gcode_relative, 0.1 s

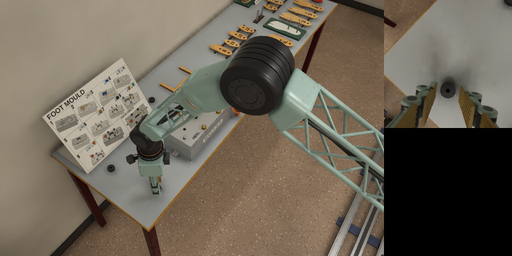R 899 128 44, -1 0 -100, 60 -80 0, 45. Base. Camera 428 548 1187, 36 -50 -79, -81 -59 1

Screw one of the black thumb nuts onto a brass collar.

G91 G1 X0.1 Y0.1 Z-3.4
